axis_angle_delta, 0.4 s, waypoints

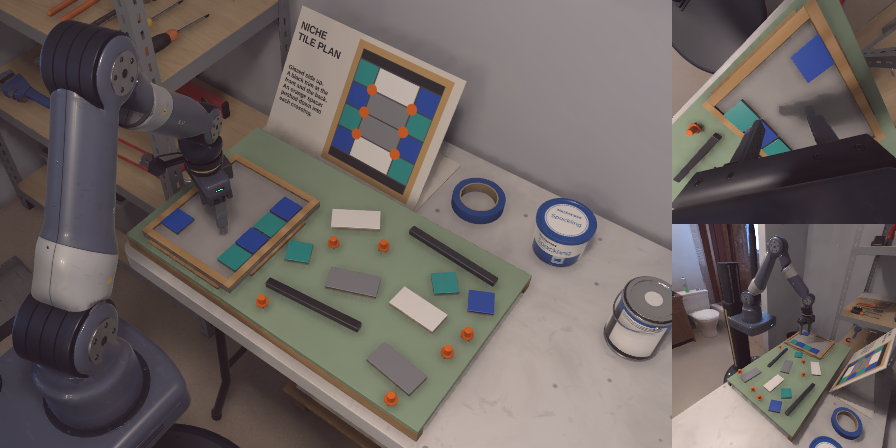R 454 122 859, 0 0 -100, 37 93 0, 60. Base. Camera -158 -632 1917, 52 39 -76, 60 -80 0

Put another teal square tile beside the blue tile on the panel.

position: 3.9 -10.3 -0.6; rotation: 0.00 0.00 -1.00 24.7; gripper: 6.1
base: 0.0 0.0 0.0
